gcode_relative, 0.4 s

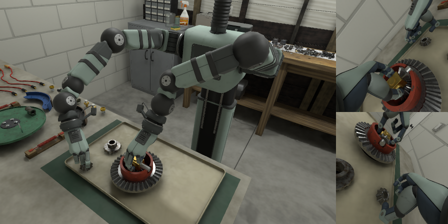R 642 -169 35, 1 0 -100, 42 91 0, 32, tips 12 9 91, 13 70 92, 5 36 62, -8 34 55. L 569 -7 72, 0 -8 -100, -100 0 0, 34, tips 12 -15 104, 19 -62 105, 5 -62 105, -8 -36 47. Base. Camera 916 317 572, -71 -44 -55, -55 83 5

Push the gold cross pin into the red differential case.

T1 G91 G1 X0.3 Y0.3 Z-26.9 A0.0 B0.0 C0.0 S26.3
T1 M100 (thumb) 0.9 4.9 0.1
T1 M100 (index) 0.3 -4.8 0.0
T2 G91 G1 X0.7 Y0.4 Z4.1 A0.0 B0.0 C0.0 S43.9
T2 M100 (thumb) -0.1 7.2 0.1
T2 M100 (index) 0.2 -7.0 0.0
T2 M100 (middle) 0.1 -6.0 0.2
T2 M100 (ring) 0.0 1.0 2.1
